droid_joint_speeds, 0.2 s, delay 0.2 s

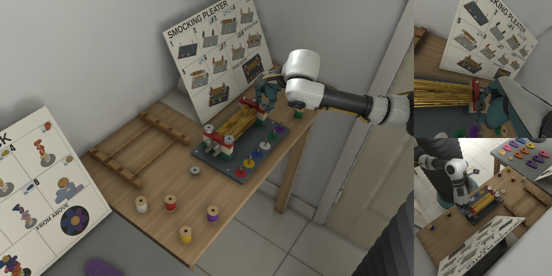R joints 8 21 92 -12 -80 61, 448 -445 95, 0 -1 -100, 50 -87 1, 17, tips 14 24 124, 17 68 125, 6 44 69, -10 42 62, -22 41 56. Torso joints 408. Base. Camera 536 402 789, 6 -70 -71, -99 -12 3

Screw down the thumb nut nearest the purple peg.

[0.00, 0.00, 0.00, 0.00, 0.00, 0.00, 0.99, 0.013, 0.030, 0.002, -0.011, -0.027, -0.003, 0.000, 0.000, 0.000, 0.000, 0.000, 0.000, 0.000, 0.000, 0.000, 0.000, 0.000, 0.000, 0.00]
